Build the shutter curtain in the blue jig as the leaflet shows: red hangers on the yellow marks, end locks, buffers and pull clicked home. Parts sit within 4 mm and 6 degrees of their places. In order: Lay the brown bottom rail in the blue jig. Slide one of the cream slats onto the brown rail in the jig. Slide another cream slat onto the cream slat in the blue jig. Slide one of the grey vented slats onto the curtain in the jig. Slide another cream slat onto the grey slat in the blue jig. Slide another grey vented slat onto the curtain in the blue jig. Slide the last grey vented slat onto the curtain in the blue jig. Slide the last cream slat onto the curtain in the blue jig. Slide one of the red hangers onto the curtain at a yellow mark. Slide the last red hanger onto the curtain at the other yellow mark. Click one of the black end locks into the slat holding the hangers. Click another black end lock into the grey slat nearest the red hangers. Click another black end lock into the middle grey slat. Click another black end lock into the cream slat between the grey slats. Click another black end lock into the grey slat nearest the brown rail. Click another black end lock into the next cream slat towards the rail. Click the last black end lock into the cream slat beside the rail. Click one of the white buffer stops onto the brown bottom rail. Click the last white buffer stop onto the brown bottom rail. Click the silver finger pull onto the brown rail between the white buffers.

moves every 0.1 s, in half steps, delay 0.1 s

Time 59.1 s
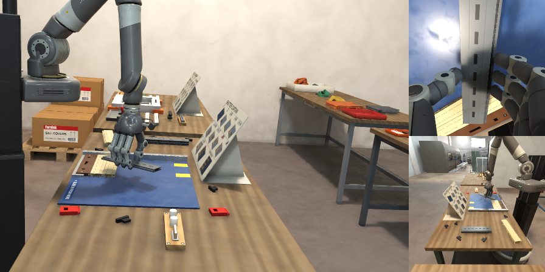C514 R442620621502600496440499420046t500465676i530534678m500534678r470535678e421456645

R485514390498582498500e526532470
R489516408498570498500e528534478
R493516432498554500500e524530482
R495520458498534500500e520528484
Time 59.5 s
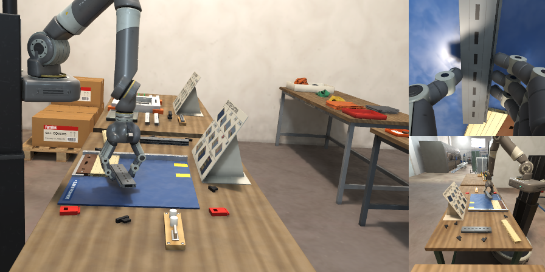C514 R439623598500600495404498471046t500465676i530534678m500534678r470535678e425462637

R496532484498518500500e516526480
R496534504e510522480
R498522514
R498510514498500500500
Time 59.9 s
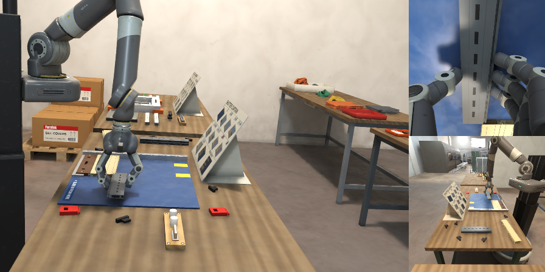C514 R438629593499600494401498488046t500465676i530534678m500534678r470535678e429468633

hold
R500500504
hold
hold
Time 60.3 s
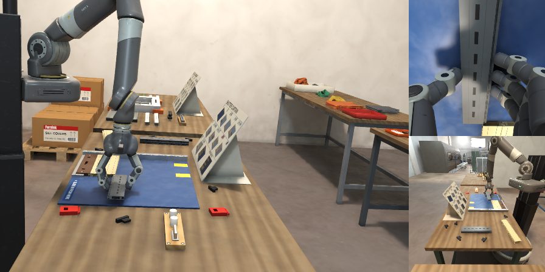C514 R438631595498600494401498488046t500465676i530534678m500534678r470535678e430469633

R498502504502502498500
R498506510
R496504512500500498500
R498500516
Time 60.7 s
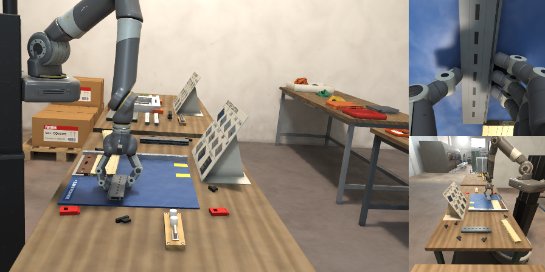C514 R437631596499600494401499489046t500465676i530534678m500534678r470535678e429469631

R498500516
R498500514
hold
R500500502
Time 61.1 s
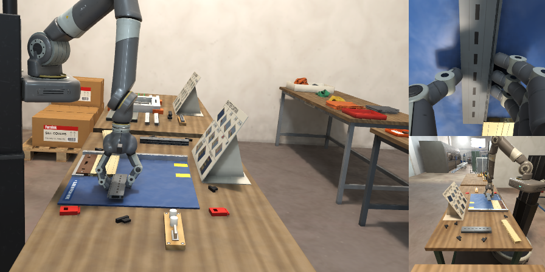C514 R437631599500600494401499489046t500465676i530534678m500534678r470535678e428468631

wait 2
R500500502t500506499i500496499m500497500r500497500
Rt500499500i500499500m500499500r500499500
R500500502t500498500i500502500m500501500r500502500
R500498500t500498500i500503500m500503500r500503500
